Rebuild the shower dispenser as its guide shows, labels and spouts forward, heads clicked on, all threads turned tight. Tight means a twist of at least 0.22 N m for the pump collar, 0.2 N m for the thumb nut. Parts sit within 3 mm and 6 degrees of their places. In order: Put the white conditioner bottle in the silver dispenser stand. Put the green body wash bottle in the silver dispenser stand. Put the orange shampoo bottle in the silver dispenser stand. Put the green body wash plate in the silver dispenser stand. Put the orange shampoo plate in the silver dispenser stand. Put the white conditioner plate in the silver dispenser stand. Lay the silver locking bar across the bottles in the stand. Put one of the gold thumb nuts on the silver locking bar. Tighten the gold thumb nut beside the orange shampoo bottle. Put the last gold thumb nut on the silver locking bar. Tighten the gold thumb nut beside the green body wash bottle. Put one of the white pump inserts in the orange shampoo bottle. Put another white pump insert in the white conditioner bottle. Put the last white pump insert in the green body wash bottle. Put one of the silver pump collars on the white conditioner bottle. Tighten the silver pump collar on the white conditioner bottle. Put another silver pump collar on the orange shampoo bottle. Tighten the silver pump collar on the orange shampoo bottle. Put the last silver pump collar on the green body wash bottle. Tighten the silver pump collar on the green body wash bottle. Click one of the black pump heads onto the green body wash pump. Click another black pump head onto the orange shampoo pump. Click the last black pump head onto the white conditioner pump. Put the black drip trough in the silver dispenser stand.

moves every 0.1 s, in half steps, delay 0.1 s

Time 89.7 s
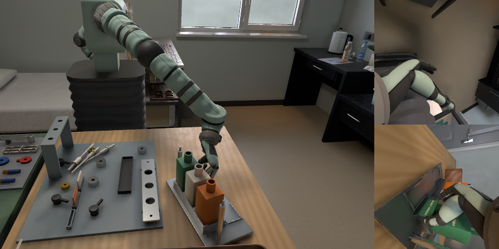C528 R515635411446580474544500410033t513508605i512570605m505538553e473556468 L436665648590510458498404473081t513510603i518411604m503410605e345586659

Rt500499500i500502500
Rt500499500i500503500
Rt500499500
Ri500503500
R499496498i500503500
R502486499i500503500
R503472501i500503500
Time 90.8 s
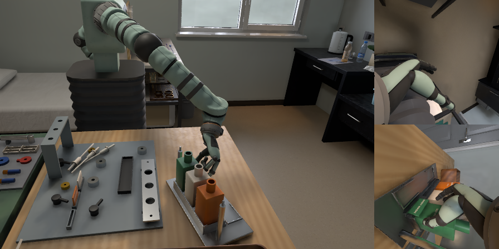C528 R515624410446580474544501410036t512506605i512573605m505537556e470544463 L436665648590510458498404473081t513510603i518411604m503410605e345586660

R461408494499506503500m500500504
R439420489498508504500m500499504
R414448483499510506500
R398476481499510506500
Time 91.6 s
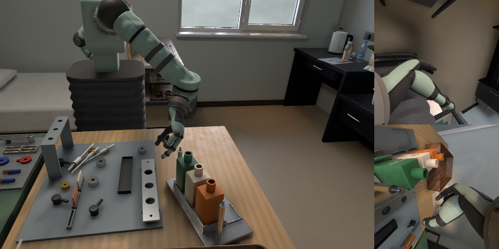C528 R481605403440577478533500406035t513506605i512572605m505536562e445521454 L436665648590510458497404473081t513510603i518411604m503410605e345586660

R396498480499508506500
R396498480499508506500
R396496480500508504500
R395496478499508503500
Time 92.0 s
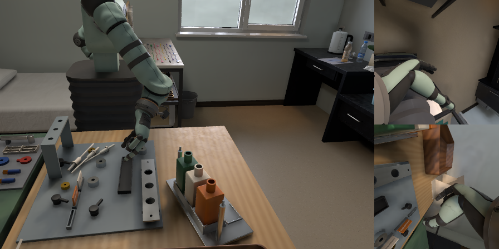C528 R457605399436575482528500404035t513506605i512572605m505536562e436514454 L436665648590510458497404473081t513510603i518411604m503410605e345586660

R396502480498510504500
R401512481499510506500
R422540485500508504500
R444566490499506503500
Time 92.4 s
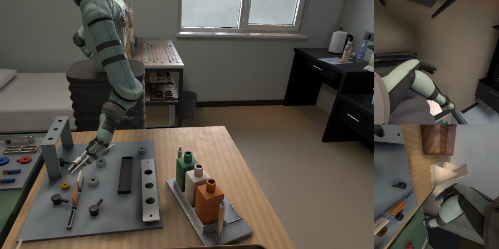C528 R435608394433573486521500402035t513506605i512572605m505536562e435514454 L436665648590509458497404473081t513510603i518411604m503410605e345586659

R468574494498506504500
R486568497
R496550500499502503500
R499532503
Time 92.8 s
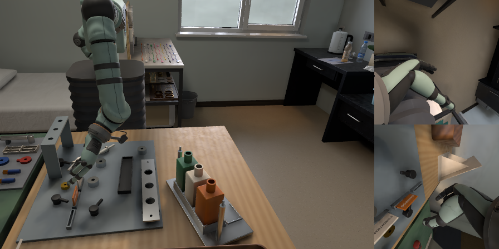C528 R428624392431571488517500402035t513506605i512572605m505536562e441527452 L436665648590510458497404473081t513510603i518411604m503410605e345586660

R500516504
R499504503
hold
hold
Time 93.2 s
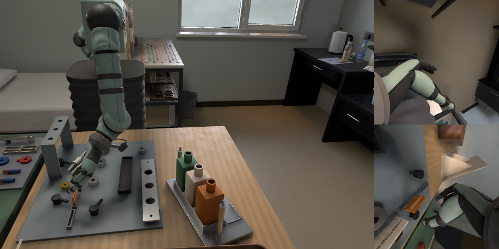C528 R427627392430571488517500401035t513506605i512572605m505536562e442529452 L436665648590510458497404473081t513510603i518411604m503410605e345586660

R504498502
hold
hold
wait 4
R504496502
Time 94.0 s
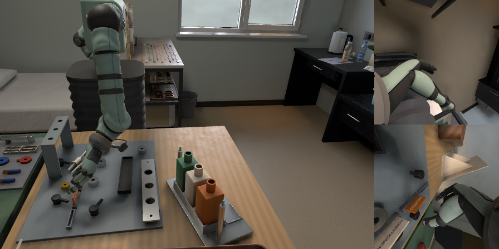C528 R428628392430571488517500401035t513506605i512572605m505536562e442529452 L436665648590510458497404473081t513510603i518411604m503410605e345586660

hold
hold
R501496502
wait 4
R500506504t500496500i500504500e510510501
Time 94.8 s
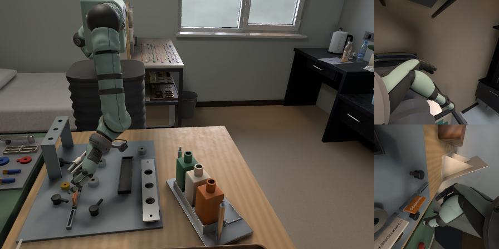C528 R428627392430571488517500401035t513506605i512572605m505536562e442529452 L436665648590510458497404473081t513510603i518411604m503410605e345586660

R500518504501500497500e514520500
R502526503
R501530502
R501524502
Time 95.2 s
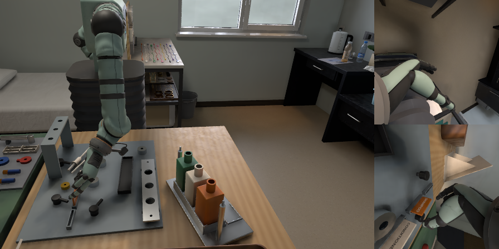C528 R428633392431572488517500401041t512503605i512576605m505536562e445535452 L436665648590510458497404473081t513510603i518411604m503410605e345586660

R501518502
hold
hold
R502496503
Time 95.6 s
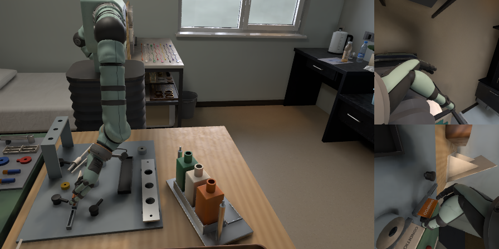C528 R427636392431572488517500401041t513502605i512576605m505536562e446537452 L436665648590510458497404473081t513510603i518411604m503410605e345586660

hold
Rt500502500i500497500
Rt500504500i500495500
Ri500495500
Rt500504500i500495500
Rt500503500i500495500
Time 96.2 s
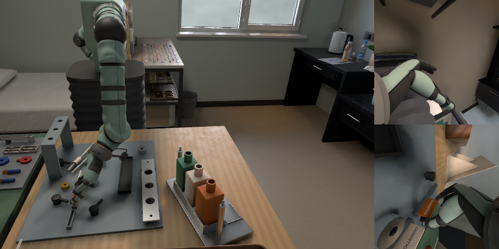C528 R427636392431572488517500401036t513505605i512571605m505536562e446537452 L436665648590510458497404473081t513510603i518411604m503410605e345586660

Rt500503500i500495500
Rt500499500i500499500
Rt501505500i501494500
Rt500512499i501488499m500500498
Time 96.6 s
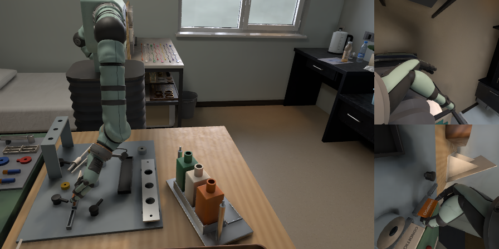C528 R427636392431572488517500401034t513506605i512569605m505536562e446537452 L436665648590510458497404473081t513510603i518411604m503410605e345586660

Rt501517499i502483498m500500497
hold
R502486503t501518498i502482497m500500497
R502472503m500500497
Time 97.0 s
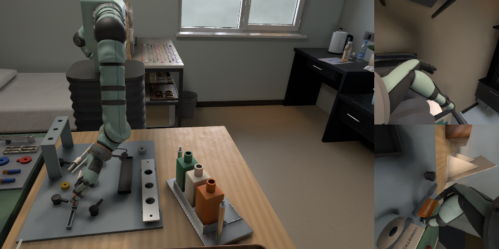C528 R427636392431572488517500401031t513508605i513567605m505536559e446536452 L436665648590510458497404473081t513510603i518411604m503410605e345586660

R501458502
R501444502i501482497m500500497
R502432503
R500426504
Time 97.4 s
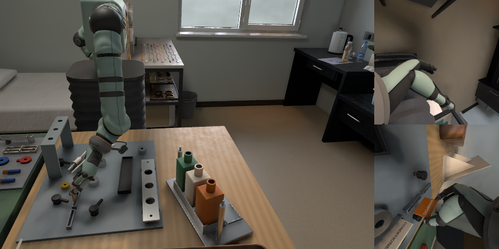C528 R428626392431572488517500402031t513508605i513567605m505536556e441526452 L436665648590510458497404473081t513510603i518411604m503410605e345586660

R501432502m500500498
R501442502
R501458502
R501472502
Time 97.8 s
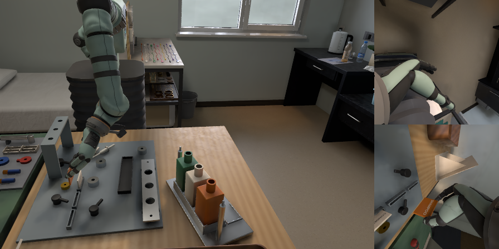C528 R428613392431572488517500402031t513508605i513567605m505536554e435516453 L436665648590510458497404473081t513510603i518411604m503410605e345586660

R501484502m500501499
hold
hold
hold
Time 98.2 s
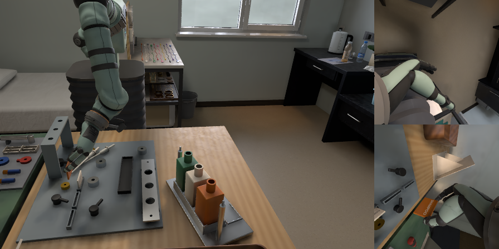C528 R427611392431572488517500401031t513508605i513567605m505537553e434515454 L436665648590510458497404473081t513510603i518411604m503410605e345586660

B507496500
B518489500
B530481500
B539475500
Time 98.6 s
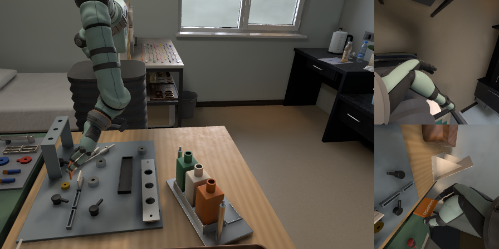C528 R433610390432572488517500401031t513508605i513567605m505537553e442515451 L442665646590509458497404473081t513510603i518411604m503410605e353586657

B546471500
B549469501
R500498500 B548469501
B543473500
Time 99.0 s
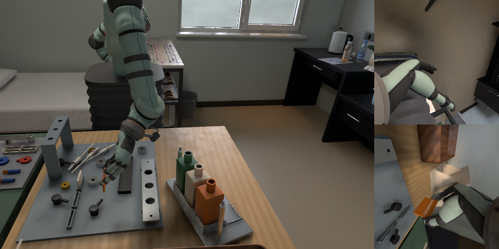C528 R460611379431571488517501402031t513508605i513567605m505537553e465515441 L467665635590510458498404473081t513510603i518411604m503410605e375586647

B534478500
B524485500
B512492500
hold
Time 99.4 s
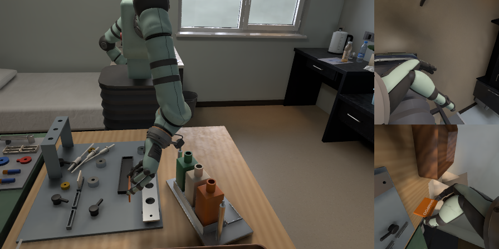C528 R472611374431571488517501401031t513508605i513567605m505537553e477514436 L480665630590510458498404473081t513510603i518411604m503410605e387586642

R490494504
hold
hold
hold
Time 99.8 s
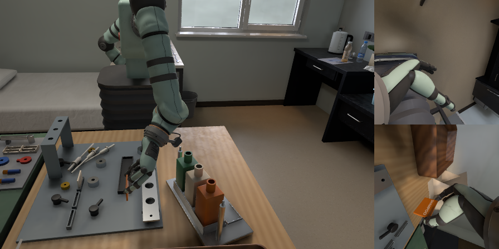C528 R469610375432572488517500401031t513508605i513567605m505537553e477515436 L478665631590509458497404473081t513510603i518411604m503410605e387586642

hold
hold
hold
hold
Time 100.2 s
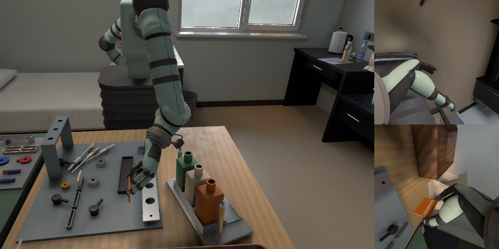C528 R471611374431572488517500402031t513508605i513567605m505537553e477515436 L479665630590510458498404473081t513510603i518411604m503410605e387586642

R502482503
R507468503498498501500
R512454504498496501500
R522442505498496501500
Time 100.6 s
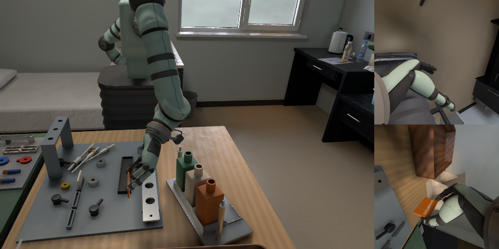C528 R471605375431571487519500402031t513508605i513567605m505537553e474511437 L478665630590510458497404473081t513510603i518411604m503410605e387586642

R543434509495494503500
R565436514495492503500
R586456517494490501500
R602480519494490501500
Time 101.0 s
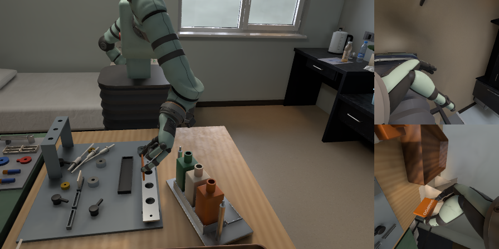C528 R485593377432570480525496403031t513508605i513567605m505537553e472506439 L478665630590509458497404473081t513510603i518411604m503410605e387586642

R610494518495490503500
R610498518493490504500
R609500519492490503500
R606500519494490501500
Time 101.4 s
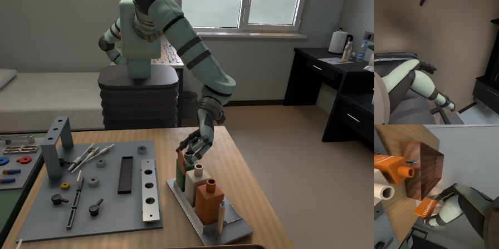C528 R508593380432567472532493405031t513508605i513567605m505537553e480514437 L479665630590510458498404473081t513510603i518411604m503410605e387586642

R603510518494488501500
R596528518493488500500
R575558514493490500500
R551584510494490501500e559570508
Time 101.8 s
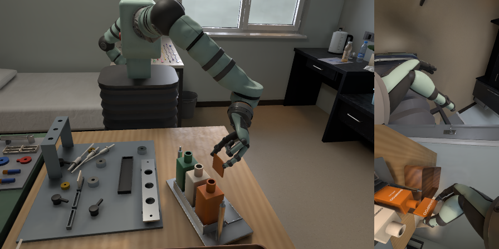C528 R529600383434566464539489408031t513508605i513567605m505537553e492527436 L478665630590510458498404473081t513510603i518411604m503410605e387586642

R530594507494490501500
R515590505496492500500
R498578501497496499500
R489558497
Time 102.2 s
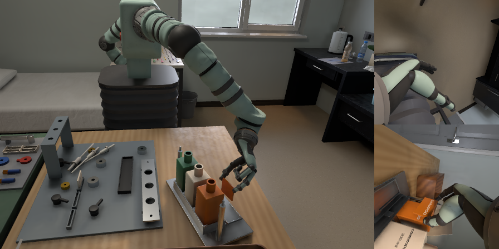C528 R533619383435564459543487411031t513508605i513567605m505537553e501541439 L479665630590510458498404473081t513510603i518411604m503410605e387586642

R489536497
R492520498
R496510500500498500500
R498502501
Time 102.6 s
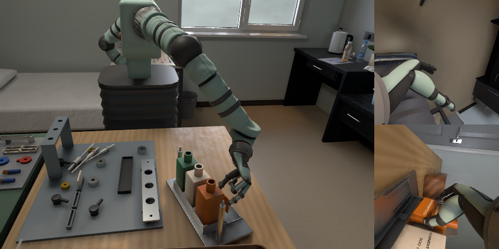C528 R531626383435564458544486411031t513508605i513567605m505537553e501545439 L478665630590510458498404473081t513510603i518411604m503410605e387586642

hold
R500498500
hold
hold
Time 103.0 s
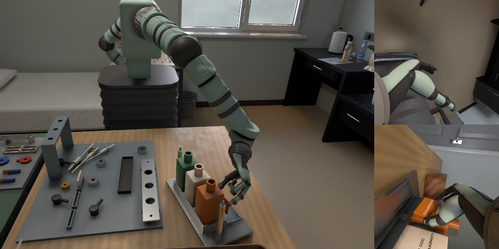C528 R531626382435564458544486411031t513508605i513567605m505537553e501546439 L479665630590510458498404473081t513510603i518411604m503410605e387586642

hold
R496504500501500497500
R493512500
R493512500
R496508500t500517498
